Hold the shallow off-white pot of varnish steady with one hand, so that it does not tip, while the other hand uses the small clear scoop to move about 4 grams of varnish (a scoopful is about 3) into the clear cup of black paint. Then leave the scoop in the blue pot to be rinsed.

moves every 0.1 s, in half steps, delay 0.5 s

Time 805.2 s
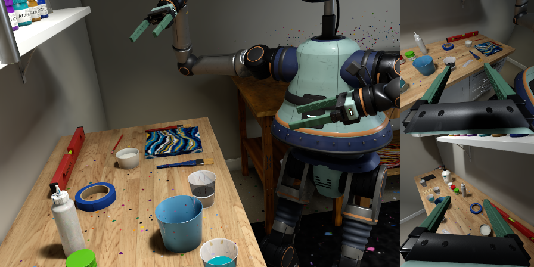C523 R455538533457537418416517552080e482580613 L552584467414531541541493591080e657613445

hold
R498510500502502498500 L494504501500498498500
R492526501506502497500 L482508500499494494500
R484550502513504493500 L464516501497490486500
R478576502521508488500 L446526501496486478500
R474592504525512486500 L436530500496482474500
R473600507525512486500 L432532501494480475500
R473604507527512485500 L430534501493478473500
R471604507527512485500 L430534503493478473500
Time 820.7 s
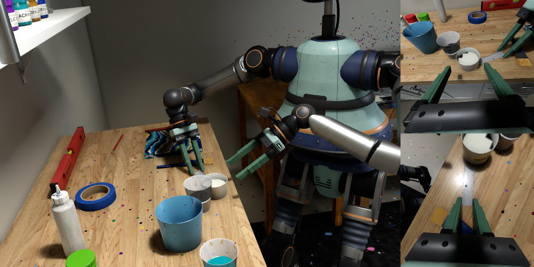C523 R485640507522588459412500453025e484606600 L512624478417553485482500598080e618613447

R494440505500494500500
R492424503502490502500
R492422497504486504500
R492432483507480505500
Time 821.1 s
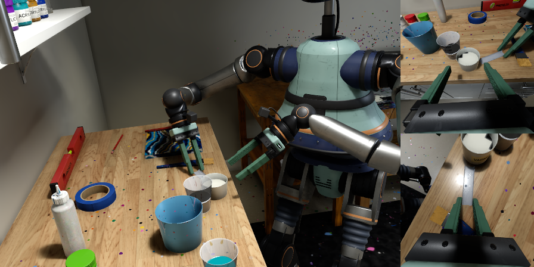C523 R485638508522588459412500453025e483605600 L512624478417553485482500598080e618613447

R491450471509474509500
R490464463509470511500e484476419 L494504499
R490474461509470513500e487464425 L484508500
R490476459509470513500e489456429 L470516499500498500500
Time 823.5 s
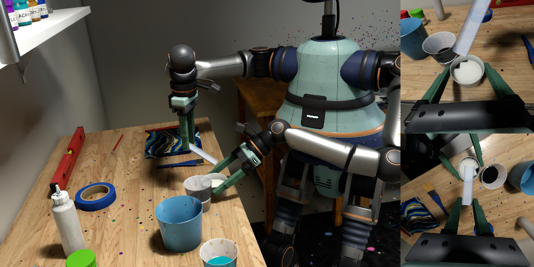C523 R483605484497600502460500409025e480572548 L496633475417553482479500598076e607615453

hold
R502506500505502510500e503486494
R506514499508502521500e507474487
R510522497513502533500e514468477
R510530497516504539500e521466466
R510542497511502529500e516472478
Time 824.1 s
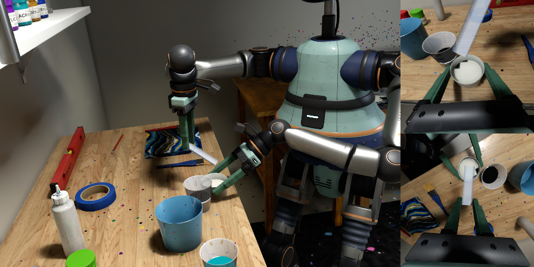C523 R483605484497600502460500409025e480572548 L496633475417553482479500598074e607615453

R506554499505502512500e507486491
R504558502497502492500e493508511
R506552497490500479500
R506540497488500477500
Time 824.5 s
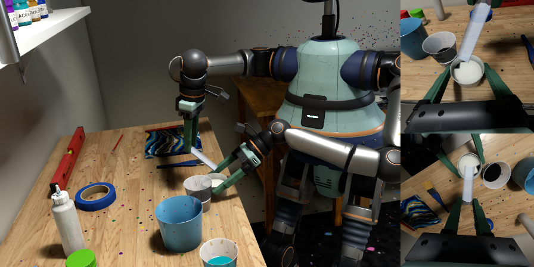C523 R485610483475596512457500409025e483565544 L496633475417553482479500598074e607615453

R506524497490500481500
R504510498495500488500
R498502500495500488500
R490494505479500454500
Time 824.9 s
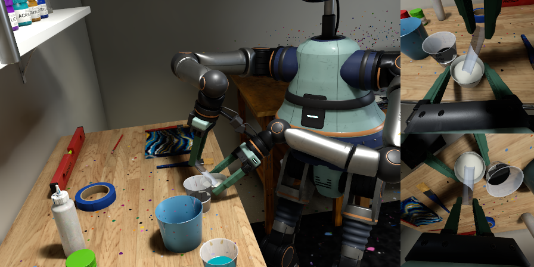C523 R486621483474596512457499410025e482566545 L496633475417553482479500598074e607615453

R483488510462500415500
R479486510457500410500 L498500502
R484488506465500427500
R492484501482500462500
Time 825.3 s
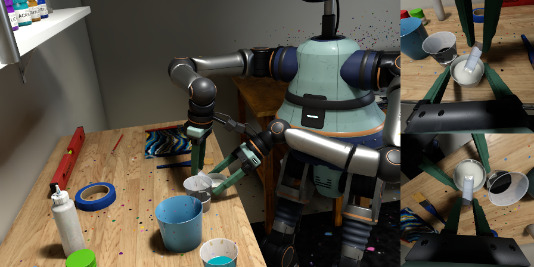C523 R487625482487599505457499410025e480569549 L496633475417553482479500598074e607615453

R492482497497504494500 L500500500
R484480479505514510500
R472482462507526513500
R465484453512534517500
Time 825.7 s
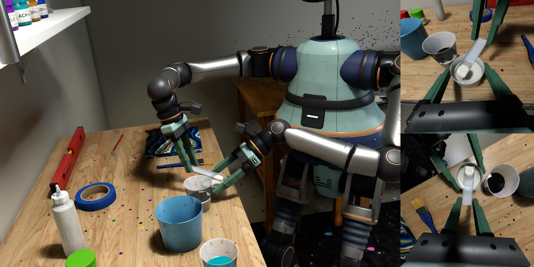C523 R483623484545586478456500410025e475580565 L496633476417553482479500598074e607615453

R465482451516536523500
R480472464530524539500
R496462480543510554500
R509458485552504561500
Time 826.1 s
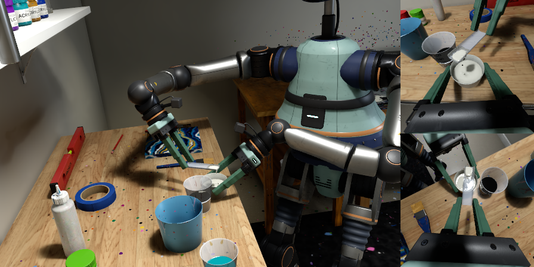C523 R479619480542587474447500415025e475578563 L496633476417553482479500598074e607615453

R515462485554502563500
R520470482550500558500
R520476482541498548500e599468406
R513484489527500532500e576480436
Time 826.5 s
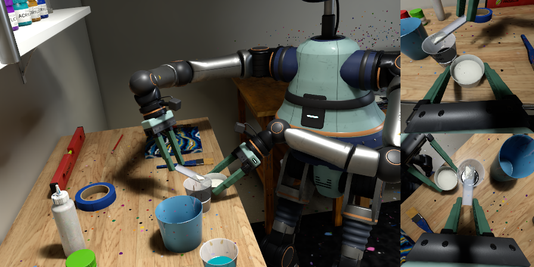C523 R475614473517597485433500426025e481567547 L496633476417553482479500598074e607615453

R507490493516500517500
R504498496509500509500
R506500495507498509500
R508500495507498507500
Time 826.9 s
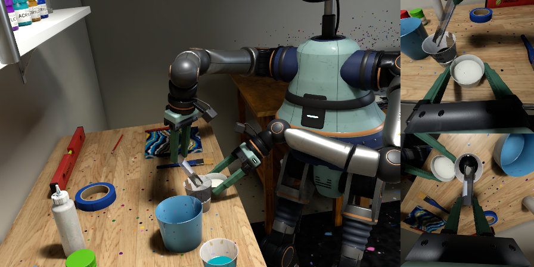C523 R478606469474594523432499426025e500557524 L496633476417553482479500598074e607615453

R506500495507500507500
R504500496505500506500
R502500498504500504500
R500500500
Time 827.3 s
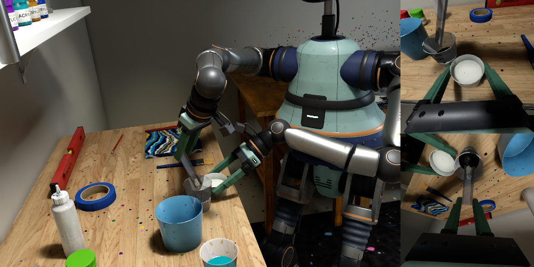C523 R480604467461586534433499426025e508557518 L496633475417553482479500598074e607615453

R502500500500500502500
R500500500
hold
hold
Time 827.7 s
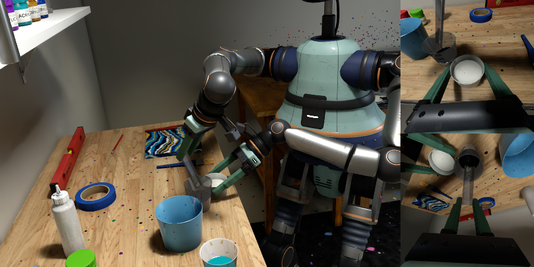C523 R481604467458583537433499426025e513559515 L496633475417553482479500598074e607615453

hold
hold
hold
R503484506500498498500
